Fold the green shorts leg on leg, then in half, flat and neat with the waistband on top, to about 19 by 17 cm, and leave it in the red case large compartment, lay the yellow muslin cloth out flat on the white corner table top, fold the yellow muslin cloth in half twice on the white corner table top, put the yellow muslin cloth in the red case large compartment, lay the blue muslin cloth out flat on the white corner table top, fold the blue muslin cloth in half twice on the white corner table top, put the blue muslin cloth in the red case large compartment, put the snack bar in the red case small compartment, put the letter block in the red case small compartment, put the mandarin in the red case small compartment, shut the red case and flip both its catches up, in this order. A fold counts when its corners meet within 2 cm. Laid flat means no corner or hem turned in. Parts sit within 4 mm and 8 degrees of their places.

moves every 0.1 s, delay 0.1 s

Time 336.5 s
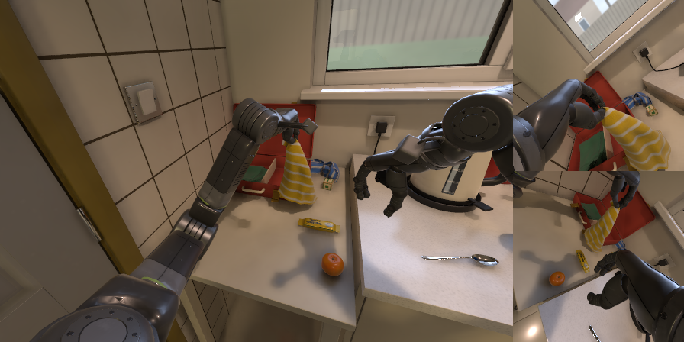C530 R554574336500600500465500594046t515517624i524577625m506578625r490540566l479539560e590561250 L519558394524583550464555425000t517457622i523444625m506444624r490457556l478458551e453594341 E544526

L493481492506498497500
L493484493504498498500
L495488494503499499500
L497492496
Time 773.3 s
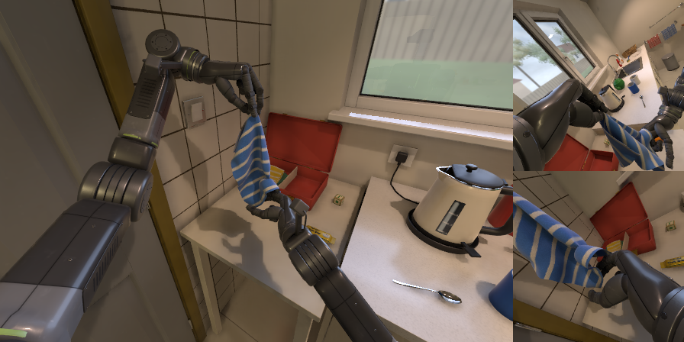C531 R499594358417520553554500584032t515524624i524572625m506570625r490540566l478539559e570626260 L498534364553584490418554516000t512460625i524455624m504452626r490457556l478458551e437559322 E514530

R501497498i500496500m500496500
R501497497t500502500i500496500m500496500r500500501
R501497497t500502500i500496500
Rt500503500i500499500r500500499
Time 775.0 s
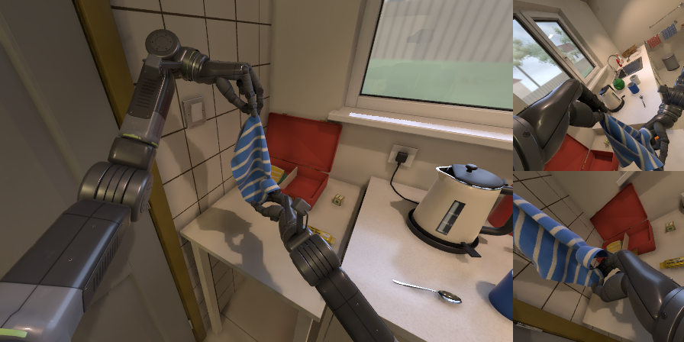C531 R499594357417520553554500584000t516543621i523557624m506557623r490541563l479539557e570626260 L498534364553584490418554516000t512460625i524455624m504452626r490457556l478458551e437559322 E514530

Rr500500497l501500498
Rl501501498
Rr500500497l501501498
Rt501507498i499496499m499497499r500500497l500500498
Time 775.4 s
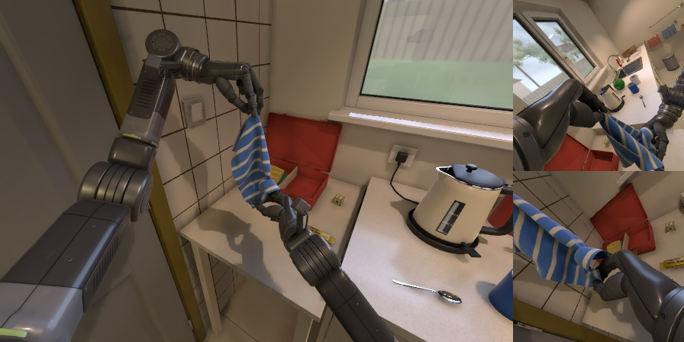C531 R499594357417520553554500584000t516544621i523557624m506555623r490540560l479540555e570626260 L498534364553584490418554516000t512460625i524455624m504452626r490457556l478458551e437559322 E514530

Rl500500498
Rm500496499r500501498l500500498
Rt501507497i500495498l500501498
Rm500496499r499501498
Rt501508497r499501499
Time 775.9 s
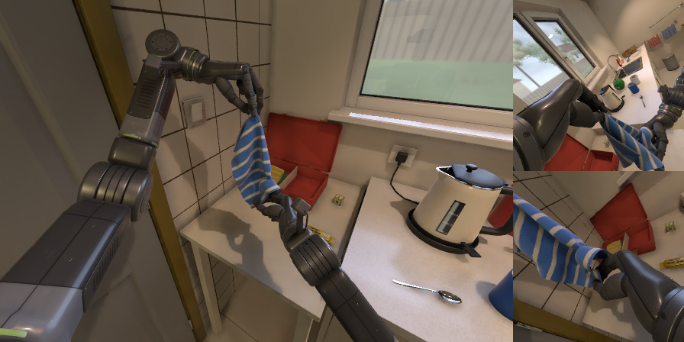C531 R499594357417520553554500584000t516545621i523557624m506554623r490541557l479541552e570626260 L498534364553584490418554516000t512460625i524455624m504452626r490457556l478458551e437559322 E514530

Ri499495499l500501499
Rr500502499
hold
Ri499494498m500496498
hold
R502498498500500499500 L500499499500499500500
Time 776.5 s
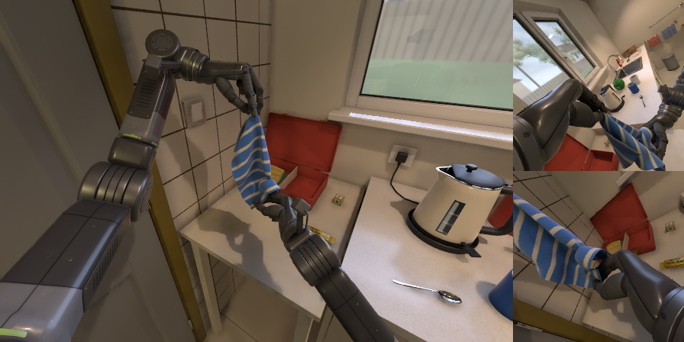C531 R499594357417520553554500584000t516544622i523556624m506554623r490543556l478542551e570626260 L498534364553584490418554516000t512460625i524455624m504452626r490457556l478458551e437559322 E514530

R505496497500500497500 L499499501500498500500
R508494496499500495500t500509496 L498500502500496500500
R510492496498500493500 L497500504501495500500
R512491495498501491500 L495501505501494500500
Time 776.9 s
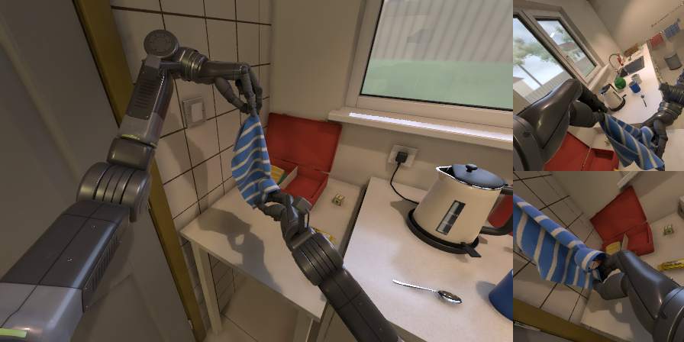C531 R502592356419526552554498584000t516544622i523556624m506554623r490543556l478542551e573624262 L497534365554584492417554512000t513460625i524455624m504452626r490457556l478458551e436560322 E514530

R513489495497501490500e520483514 L494502506500494500500
R513489495497501490500e526476517 L494503506500493500500
R514488495497500490500e525474517 L495503506500493500500
R513488495497500489500t500509497e518478514 L495504506500493500500
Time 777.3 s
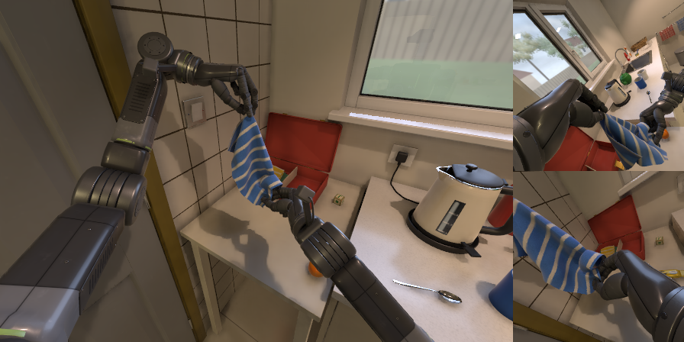C531 R507589355424539552554494584000t516544622i523556624m506553623r490543556l478542551e582616268 L494535368554584497416554504000t513460625i524455624m504452626r490457556l478458551e433562322 E514530

R512488495497501489500e512480513 L495505506500493500500
R511487496497501489500 L494505505501493500500
R511487497497501489500m500496498 L494506506501493500500
R510487497497500490500t500509496 L495506506500492500500
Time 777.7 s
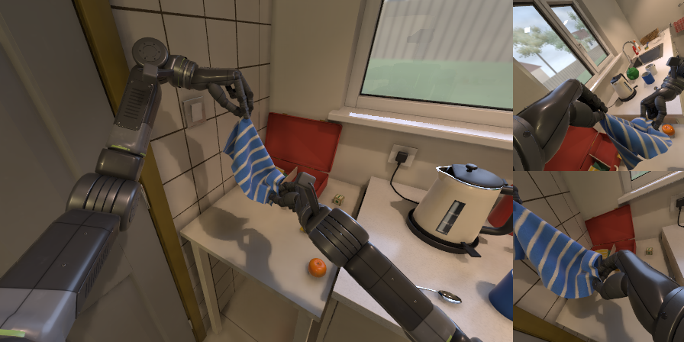C531 R511585353431551551554490583000t516545622i523557625m506554623r490543556l478542551e586608273 L492538371554584502416555497000t513460625i524454624m504452626r490457556l478458551e429565321 E514530

R509487497497500490500 L496506506500493500500
R509487497497501489500i499493498 L495506506500493500500
R509487498497502489500 L495506506500492501500
R508487498497502490500 L495508505500491501500
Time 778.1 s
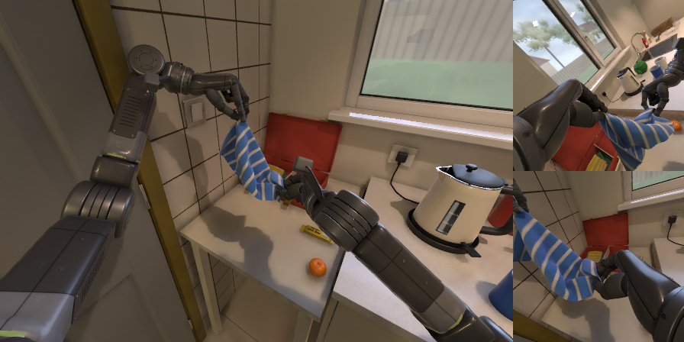C531 R515581353441564549553485583000t517544622i524556625m506554623r490543556l478542551e587601277 L489541375554584508417554487000t513460625i524454624m504452626r490457556l478458551e426569320 E514530

R508486499498502490500t500510496 L495510506500491501500
R508485499498503489500 L494511506500491501500
R508484500498503489500m499495498 L494512506500491501500
R508484500497502489500 L495513506500491501500
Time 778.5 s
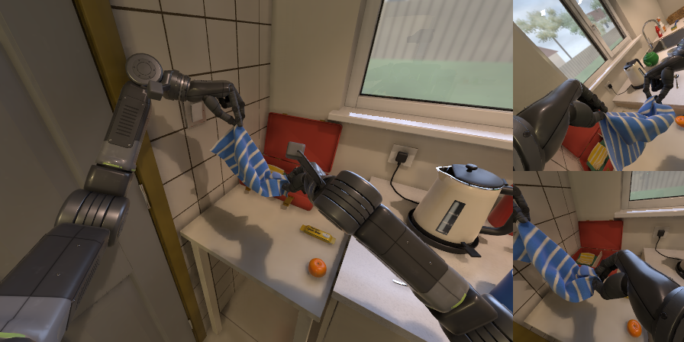C531 R518576353451572549554480582000t517544622i524556625m506554623r490543556l478542551e587593282 L487545378551585514418553477000t513460625i524454624m504452626r490457556l478458551e422573318 E514530

R508485500497502490500 L495513506500492501500
R508484500497503490500e501473510 L496514506500492501500i496507497
R507484501498503490500e503466510 L496514506500491501500
R507484501498502490500e504466509 L496514505499491501500e489508494
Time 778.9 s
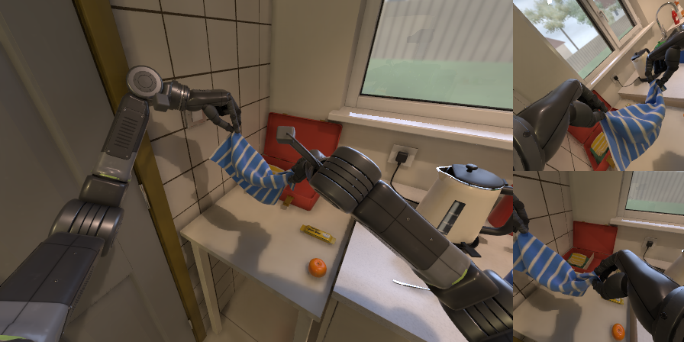C531 R522570354466581548553475581000t517544622i524556625m505553623r490543556l478542551e587582286 L484552382548585521422552466000t513460625i523454624m504452626r490457556l478458551e419578316 E514530

R505484501498502490500e502468507 L496514505500491501500
R504484502497502489500e499466507 L497513504500492501500
R502485502497502489500e498463506 L498513503500492501500
R502485502497503490500e496463505 L499514503500492501500
